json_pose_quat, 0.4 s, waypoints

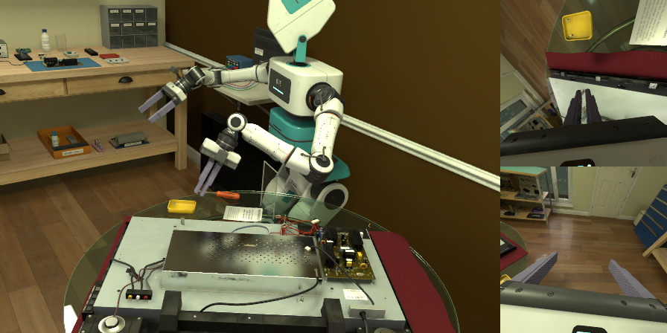R 648 -158 267, 81 11 -57, 13 -99 0, 128. L 556 336 159, 50 11 -86, -85 25 -46, 10. Base. Camera 923 1664 888, -34 -84 -42, -94 35 6
{"right": {"position": [0.648, -0.158, 0.267], "rotation": [0.031, -0.884, -0.059, -0.462], "gripper": 0.128}, "left": {"position": [0.556, 0.336, 0.159], "rotation": [0.236, -0.600, 0.755, -0.118], "gripper": 0.010}, "base": [0.000, 0.000, 0.000]}

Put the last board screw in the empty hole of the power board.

{"left": {"position": [0.601, 0.190, 0.096], "rotation": [0.054, -0.581, 0.811, -0.038]}}
